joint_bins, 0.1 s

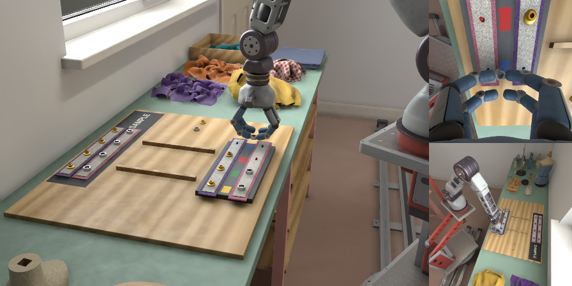R joints 79 38 125 -1 17 -16, 366 -434 49, 0 0 -100, 48 -88 0, 14, tips 19 -15 131, 18 15 131, -18 12 130, -18 -12 130. Torso joints 417. Base. Camera 1322 362 581, -65 -64 -41, -71 71 0

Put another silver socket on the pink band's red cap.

120 126 134 128 124 136 21 128 128 128 128 128 128 128 128 128 128 128 128 128 128 128 128
